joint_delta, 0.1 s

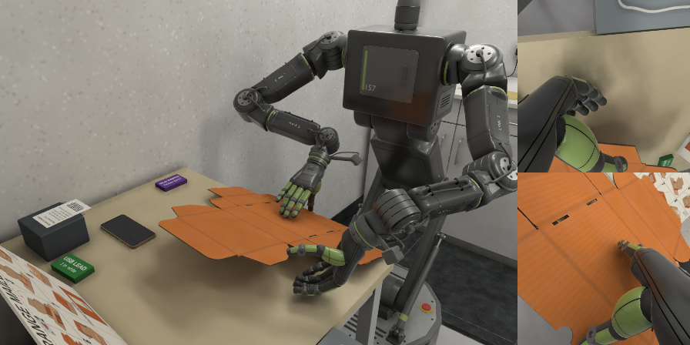R joints 56 34 -105 125 -5 -85 91, 385 -63 793, 26 -3 -97, 95 21 25, 96, tips 14 -7 123, 22 141 101, 4 149 106, -16 135 107, -39 125 83. L joints 50 26 -41 63 72 -59 140, 676 135 878, 60 -79 -16, 9 -13 99, 73, tips 15 -3 124, 21 -91 125, 4 -91 125, -12 -91 122, -28 -93 108. Torso joints 416. Base. Camera 1176 509 1402, -65 -61 -44, -68 73 -2

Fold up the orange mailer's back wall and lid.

R500501499499498501500500t503500500i500500500m500500500r500500500l500500500 L510483496482499497491499t500500500i500500500m500500500r500500500l501499500 B500500500
